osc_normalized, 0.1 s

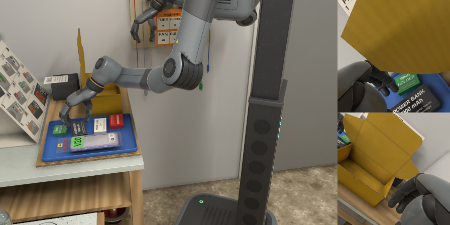R 447 -174 1041, 0 1 -100, 85 52 0, 38, tips 17 19 124, 26 73 125, 6 74 125, -15 74 121. L 508 285 868, 5 4 -100, -78 -63 -7, 45, tips 17 -20 123, 26 -79 124, 6 -84 124, -16 -86 121. Base. Camera -192 1212 1490, 31 -82 -47, -94 -35 -1

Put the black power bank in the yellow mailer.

[0.000, 0.000, 0.000, 0.000, 0.000, 0.000, 0.37, 0.000, 0.000, 0.000, 0.001, 0.008, 0.002, 0.000, 0.000, 0.000, 0.000, 0.000, 0.000, -0.001, 0.000, -0.008, 0.006, 0.000, 0.005, -0.25, 0.000, 0.000, 0.000, 0.000, 0.000, 0.000, 0.000, 0.000, 0.000, 0.000, 0.000, 0.000, 0.000, 0.000, 0.000]
